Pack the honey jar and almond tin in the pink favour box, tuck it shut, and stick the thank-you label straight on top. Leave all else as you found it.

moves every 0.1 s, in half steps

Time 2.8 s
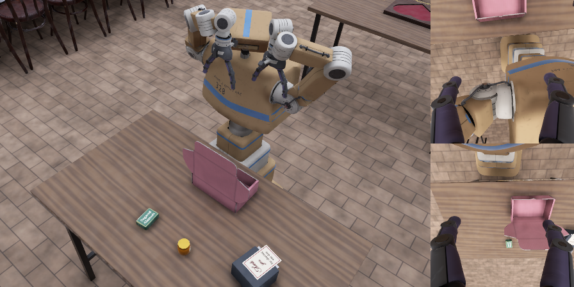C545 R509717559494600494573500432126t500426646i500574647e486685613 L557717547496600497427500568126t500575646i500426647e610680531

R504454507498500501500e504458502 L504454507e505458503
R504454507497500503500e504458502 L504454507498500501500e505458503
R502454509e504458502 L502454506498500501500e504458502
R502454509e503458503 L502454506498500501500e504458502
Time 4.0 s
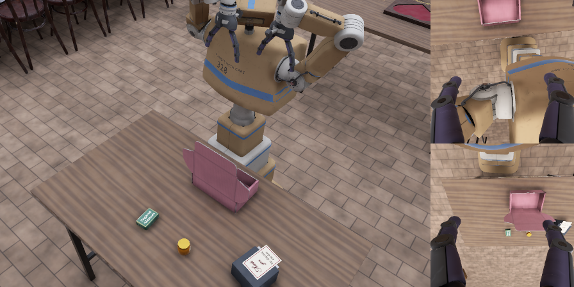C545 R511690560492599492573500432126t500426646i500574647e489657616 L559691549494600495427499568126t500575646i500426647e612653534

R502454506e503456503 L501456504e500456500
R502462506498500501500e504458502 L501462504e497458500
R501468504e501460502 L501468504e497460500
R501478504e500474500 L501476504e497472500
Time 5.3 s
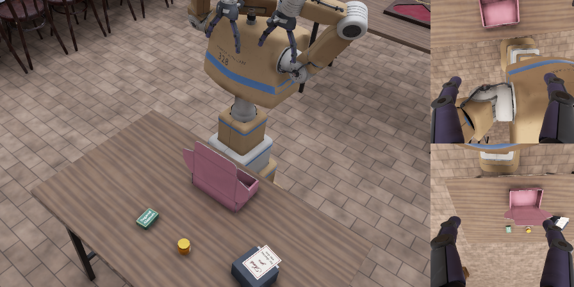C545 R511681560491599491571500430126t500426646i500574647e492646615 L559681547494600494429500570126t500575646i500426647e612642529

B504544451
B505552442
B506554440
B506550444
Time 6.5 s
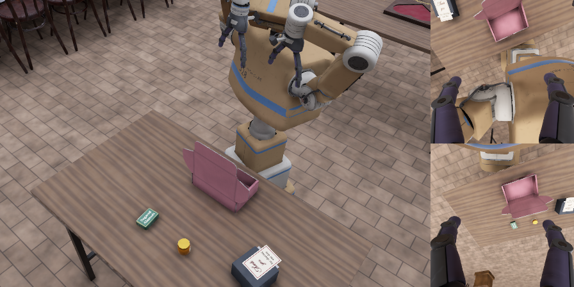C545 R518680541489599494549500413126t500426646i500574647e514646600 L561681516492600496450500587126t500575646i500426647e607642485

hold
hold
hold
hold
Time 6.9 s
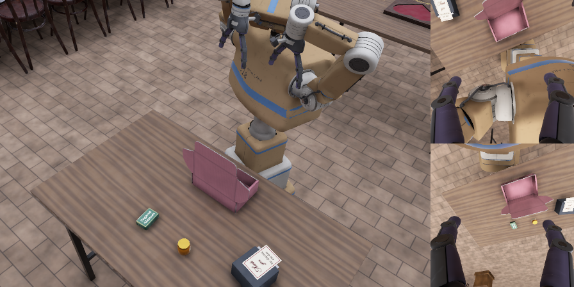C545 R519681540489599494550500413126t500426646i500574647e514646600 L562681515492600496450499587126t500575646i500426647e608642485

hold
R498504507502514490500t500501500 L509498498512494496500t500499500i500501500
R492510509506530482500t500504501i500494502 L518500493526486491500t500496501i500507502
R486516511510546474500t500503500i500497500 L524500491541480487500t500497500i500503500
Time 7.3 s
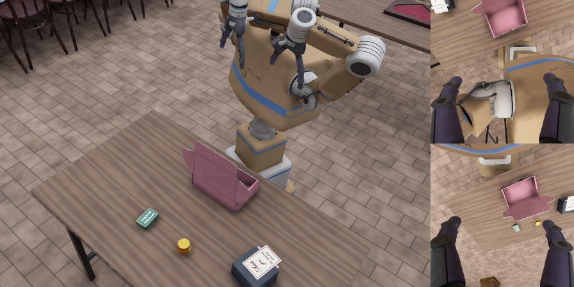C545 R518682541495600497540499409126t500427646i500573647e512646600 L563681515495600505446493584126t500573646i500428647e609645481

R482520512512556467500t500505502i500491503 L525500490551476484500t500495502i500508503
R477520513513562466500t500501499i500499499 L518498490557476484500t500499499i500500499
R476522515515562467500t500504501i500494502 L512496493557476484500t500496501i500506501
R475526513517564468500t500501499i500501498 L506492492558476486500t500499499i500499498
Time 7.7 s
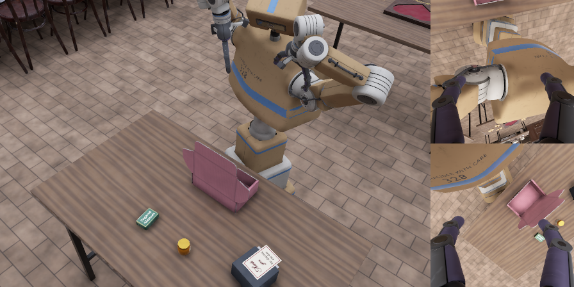C545 R514687543520598504498504400119t500431647i500567648e501648603 L567681513502590543431470566119t500569647i500433648e614659466

R472528510519564469500t500505501i500494501 L501492489558478489500t500495501i500506501
R469530510520566471500t500501499i500501498 L493492482561478489500t500499499i500499499
R466532509521564475500t500505501i500494501 L485494479559478490500t500496501i500506501
R462534510524562475500t500500499i500501499 L480494475558476492500t500500499i500499499
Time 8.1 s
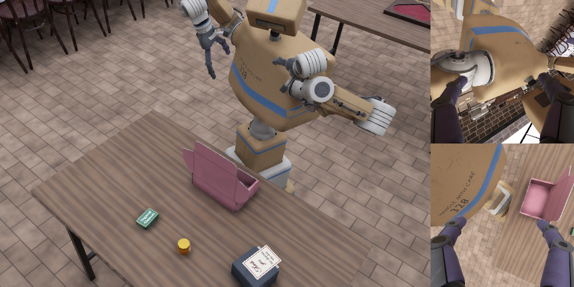C545 R508693544542591503455524414112t500435647i500564648e490651608 L566679509499563578419454536113t500565647i500436648e618677456

R462538510524562475500t500504501i500494501 L474496472558474492500t500496501i500505501
R460542512525564477500t500500499i500501499 L467500465558474492500t500500499i500499499
R457544514529564479500t500504500i500494500 L460504458556472493500t500496500i500505500
R454550517532564479500t500500499i500501499 L452510451556470493500t500500499i500499499e517534499
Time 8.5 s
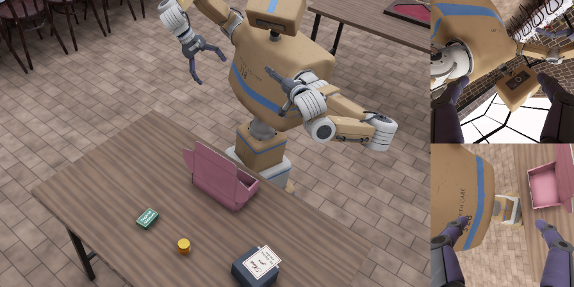C545 R501701546556583498431545443107t500437647i500561648e480655614 L559679503487530594413451504108t500563647i500438648e624689454

R457552517530560480500t500505500i500494500 L449518447555470491500t500495501i500506501e507524499
R454554520530562480500t500499499i500503499 L441530440554466490500t500501499i500498499e505520496
R454554520532560482500t500505500i500493500 L437538438548466489500t500496500i500506500
R455556521533560481500t500499499i500502499 L435544439543468486500t500500499i500499499
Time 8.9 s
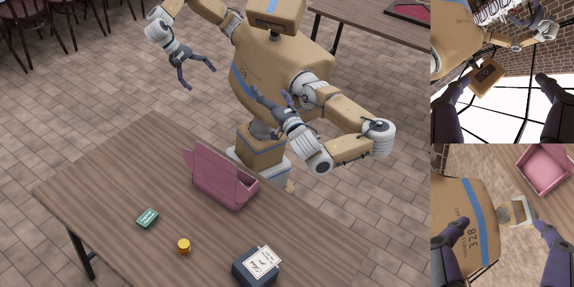C545 R490714549566574487425566496101t500440646i500558647e472660621 L545683489463490592414465462102t500560646i500441647e625694453

R452560521533562481500t500504500i500494500 L433550441539468484500t500495500i500506500
R451560522532562479500t500499500i500502500 L434554445534468485500t500501500i500498500
R448560522532562479500t500504500i500494500 L435558449529470484500t500496500i500506500
R447558520532560479500t500499500i500501500e462548536 L435560452524472483500t500501500i500498500
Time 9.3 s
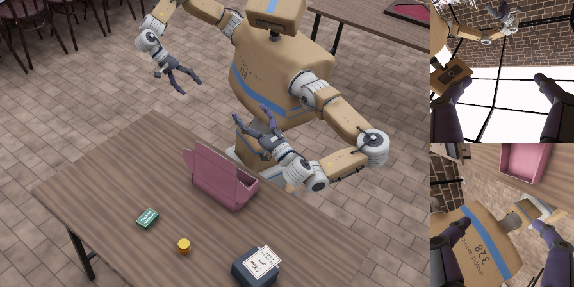C545 R481726552569568475443572539097t500442646i500556647e464667629 L532693477444474579422485440098t500558646i500444647e624705452

R446558519531560478500t500504500i500494500 L436562454520472481500t500496500i500506500
R441558520529562476500t500502500i500501499 L435568458518474478500t500501500i500499500
R438558519528564474500t500505500i500494500 L436570462515476477500t500495500i500507500
R435556522527564476500t500502500i500501500 L438570465512476477500t500498499i500500499
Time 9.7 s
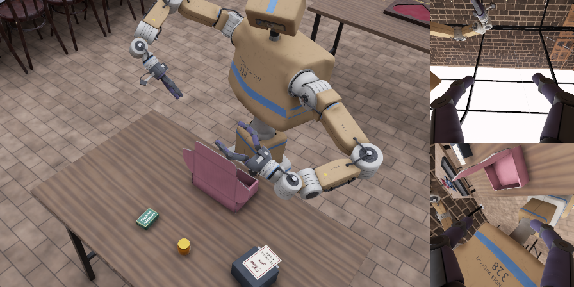C545 R467740555565563457487565575090t500446646i500552647e457678638 L516709465426472561435507424092t500556646i500447647e623720453

R432558524527564476500t500504500i500493500 L439572467509476477500t500495500i500506500
R430558529525564474500t500501500i500501500 L441576468507478474500t500499500i500499499
R428558533523564474500t500503500i500494500 L443578472506480472500t500497501i500506500
R427558537521562475500t500501500i500501500 L446578475503482472500t500499500i500499500
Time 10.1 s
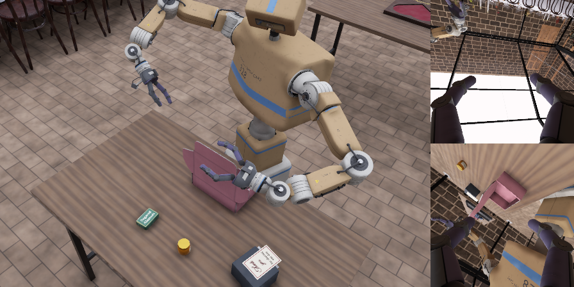C545 R454751559555560443530550581084t500449646i500549647e454689647 L504724459415481549448521417085t500552646i500450647e617728453

R426558542520562474500t500503500i500494500 L447580476502482470500t500497500i500505500
R428558548520560474500i500501500 L449582479497484468500t500499500i500499500
R429558555520560474500t500503500i500494500 L454586481496484467500
R433556560518560475500i500501500 L458588480495486465500t500497500i500505500
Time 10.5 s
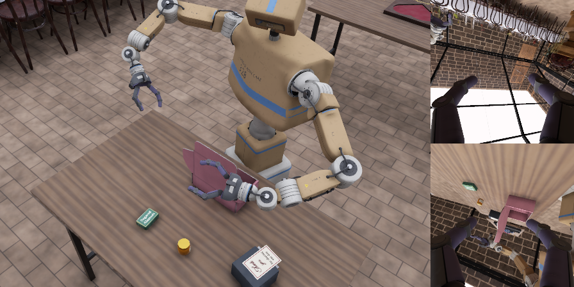C545 R436765569536561429575526561078t500452646i500546647e454698656 L491745452407502537466531411081t500550646i500452647e609732452

R437554565517558476500t500503500i500494499 L462588482494486464500i500502500
R442552568516554479500t500501500i500502500 L468588483490488462500t500495500i500508500
R446550570515550480500t500499500i500502500 L474592480486488460500t500498500i500500499
R459538557511540486500t500499500 L481592477483490457500t500498500i500506500
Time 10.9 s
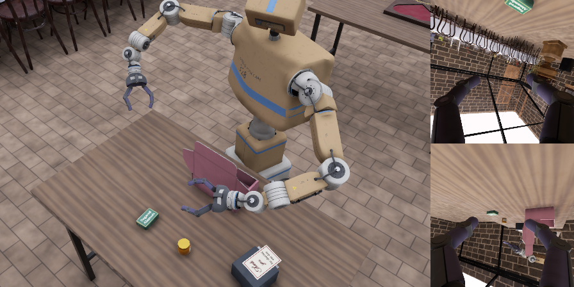C545 R422777584517565426596505527075t500453646i500545647e456705665 L483765448408529528482532407072t500546646i500457647e600734451

R473524540508528491500 L487594475480490454500i500499500
R488510520503514495500 L497592468478490451500i500504500
L509590464474492446500t500499500i500498500
L524578457471494446500
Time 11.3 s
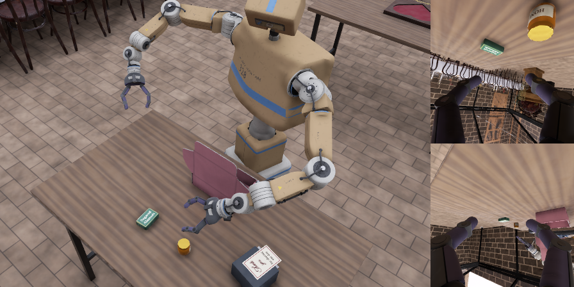C545 R418781589511567426599499515077t500453646i500546647e457707668 L482787441423562515497520402069t500545646i500459647e588732451

L534566454469496446500
R504496502 L534546459473496455500
L527526470481498467500
L517510486
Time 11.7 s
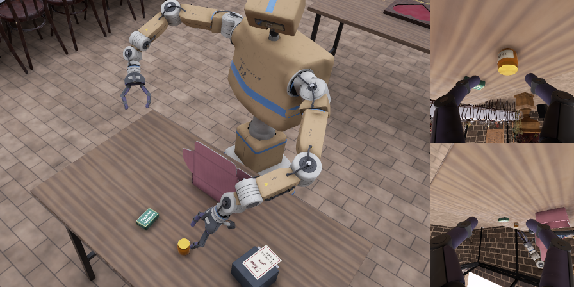C545 R418781589511567426599500515077t500453646i500546647e457707668 L489798432446584500503502400071t500544646i500457647e577728451

L507500496495500494500
hold
hold
hold
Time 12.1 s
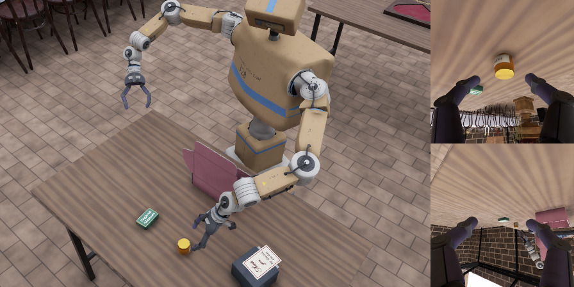C545 R418781589511567426599500515077t500453646i500546647e457707668 L490799431449586498503500400071t500544646i500457647e576728451

hold
R503496500 L503496503
L504494505
R504494502
R504496502 L504496502
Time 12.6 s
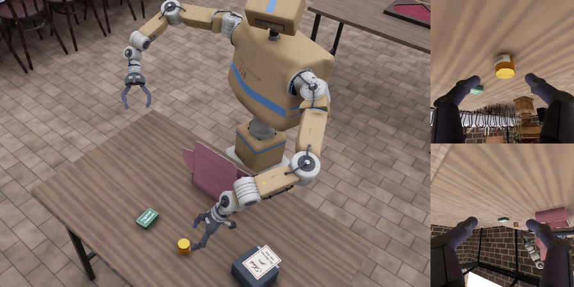C545 R418781589511567426599500515077t500453646i500546647e457706668 L490798431449586498503500400071t500544646i500457647e577728451

hold
hold
L493512498t500498500i500504500
L485528497t500494499i500509499
L479538496t500497500i500504500
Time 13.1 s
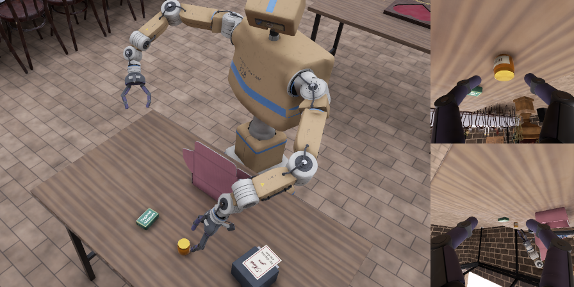C545 R418781589511567426599500515077t500453646i500546647e457706668 L488802431449586498503500400065t500542646i500460646e574729452

L476540496t500492499i500511499
L479536496t500500501i500497500
L482530500t500495500i500505500
L486526501t500495500i500504500
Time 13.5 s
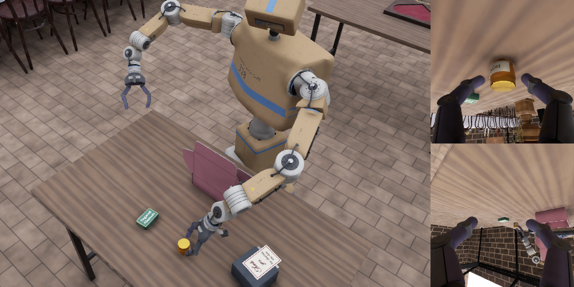C545 R418781589511567426599500515077t500453646i500546647e457706668 L483810430449586499503500400057t500538646i500464646e565731457

L488522502i500505501
L494510502t500495500i500505500
R503496500 Lt500495500i500505500
Lt500495500i500505500
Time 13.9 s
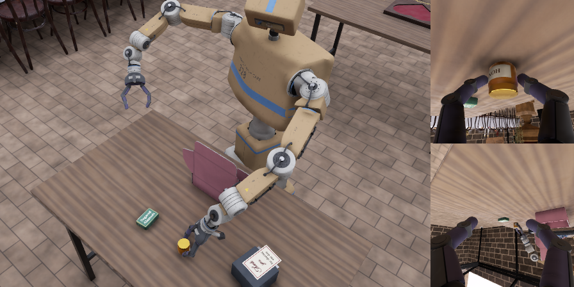C545 R418781589511567426599500515077t500453646i500546647e457706668 L481813430449586498503500400044t500531646i500471647e560732459

Lt500499500i500501500
Lt500494499i500510498
Lt500488496i500519494
Lt500483494i500525491
L504496502t500483495i500524492
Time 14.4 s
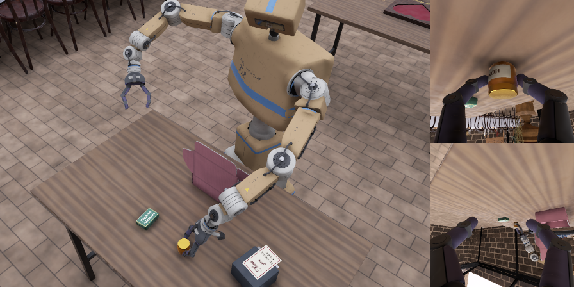C545 R418781589511567426599500515077t500453646i500546647e457706668 L481813430449586498503500400040t500529646i500473646e560732459

L504486502t500483495i500525492
L504468502
L504450507501502502500
L505438516501506502500
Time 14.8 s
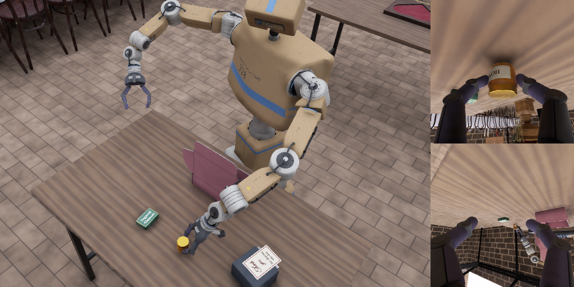C545 R418781589511567426599500515077t500453646i500546647e457706668 L481808430449586498503500400038t500528645i500473646e563730457

L508436532500514500500
L512444552500524500500
L512450568500532500500
L512456575502536499500
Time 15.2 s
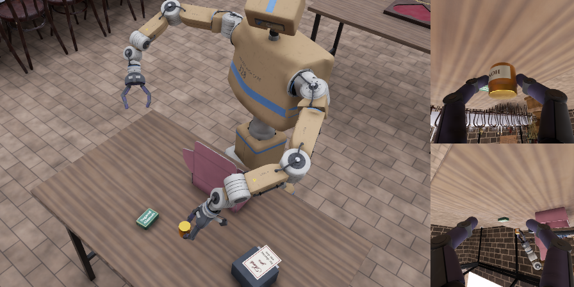C545 R418781589511567426599500515077t500453646i500546647e457706668 L483797440449586506487499401038t500528645i500473646e570727453

L512458575502536499500
L514458577503536500500
L512458575503536500500
L510460569502534499500
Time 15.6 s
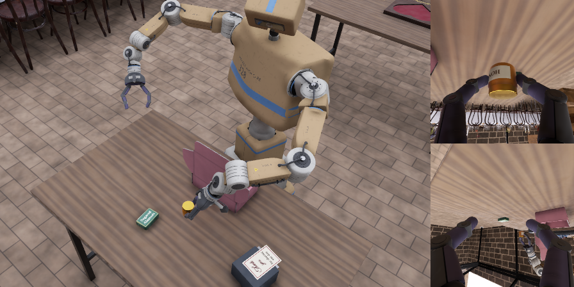C545 R418781589511567426599500515077t500453646i500546647e457706668 L485788455452586519463500407038t500528645i500473646e572724451

L508466558500528500500
L507474543501520502500
L506484523503512500500
L503492510
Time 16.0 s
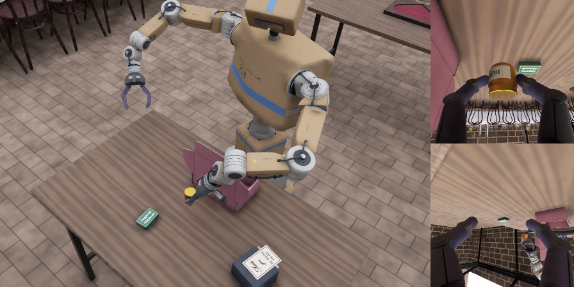C545 R418781589511567426599500515077t500453646i500546647e457706668 L486783464456586526449500414038t500528645i500473646e571722451

hold
hold
hold
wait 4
B500500503
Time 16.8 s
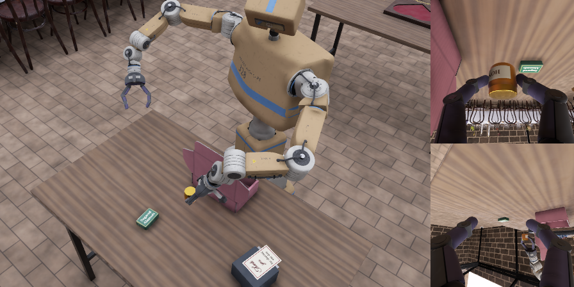C545 R418781589511567426599500515077t500453646i500546647e457706668 L486783465456586527449501414038t500528645i500473646e571722451

B500501511
B500503523
B500504536
L506498498 B501505546
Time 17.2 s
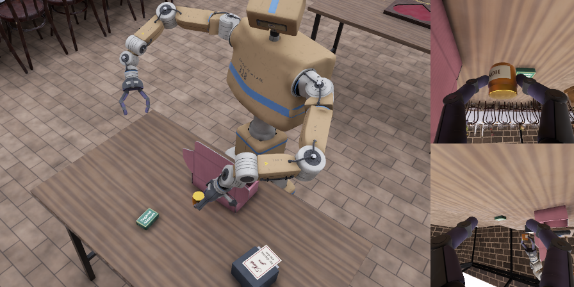C545 R418781579516567427598500521077t500453646i500546647e453706661 L494783459454586524454500411038t500528645i500473646e579722451

B501506557
B500507566
B500507572
B500508577
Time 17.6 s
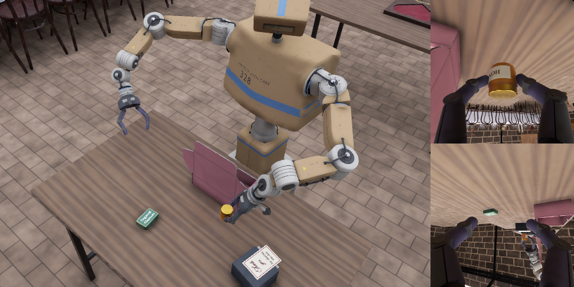C545 R423781550529567431592499539077t500453646i500546647e441706636 L520783446451586515472500404038t500528645i500473646e605722454

B501508578
B501509579
B500509579
B500508573
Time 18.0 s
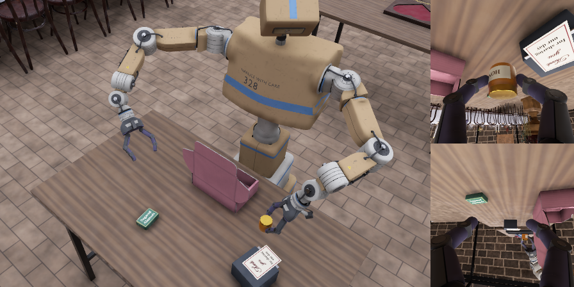C545 R438781511546567441579499561077t500453646i500546647e434706603 L558784435448586502497501400038t500528645i500473646e635722463

B500507569
B501506560
B500505551
B500504540
